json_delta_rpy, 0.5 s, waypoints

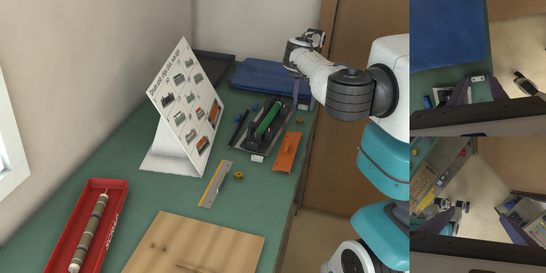R 290 -331 321, 0 0 -100, 0 -100 0, 128. L 591 16 14, 0 0 -100, -58 -81 -1, 50. Base. Camera -620 752 782, 80 -24 -55, -28 -96 1

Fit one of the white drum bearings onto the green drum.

{"left": {"position": {"x": -0.1, "y": -0.2, "z": 5.9}, "grip": 0.20}, "base": {"forward": -0.1, "left": -0.1, "turn_left": 0.0}}
